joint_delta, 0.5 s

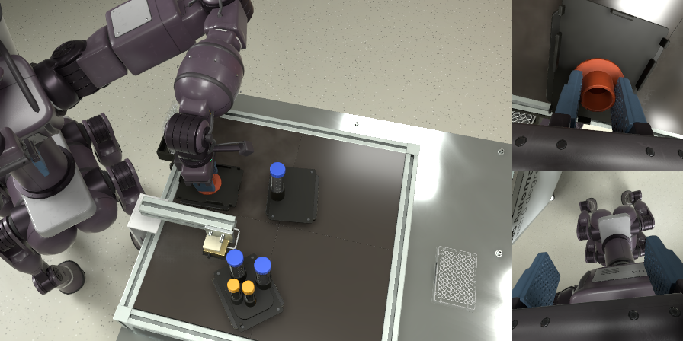R joints 133 33 -44 113 -63 115 -61, 456 49 1184, 0 0 -100, 0 -100 0, 94. L joints -38 109 80 124 102 -89 101, 549 373 1016, 5 7 -100, 82 -57 0, 33. Torso joints 102. Camera 1055 237 1952, -43 22 -87, 51 86 -3

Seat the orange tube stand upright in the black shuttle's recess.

L499500499501499502501520
